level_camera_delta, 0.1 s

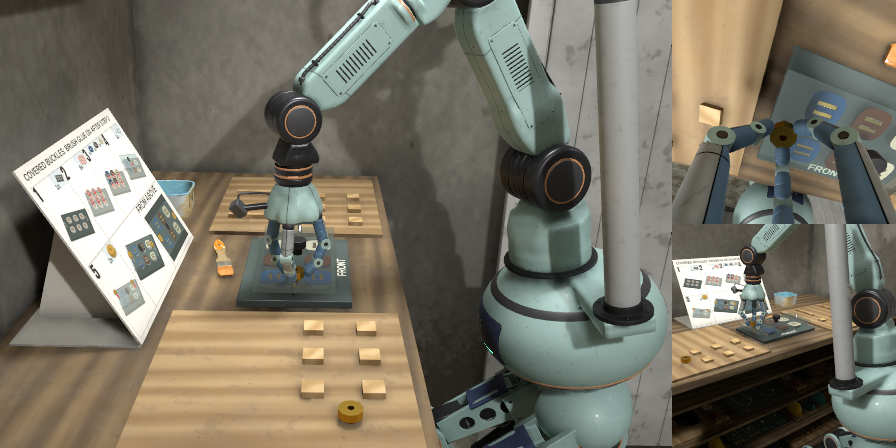R -55 476 1034, 2 100 -1, 17 1 99, 26, tips 0 -21 146, 17 11 145, -20 9 146. Base. Camera 539, 1 36 93, 100 -3 0

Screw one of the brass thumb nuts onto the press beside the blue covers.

R500501501501552500485t501511495i490492495m511494495
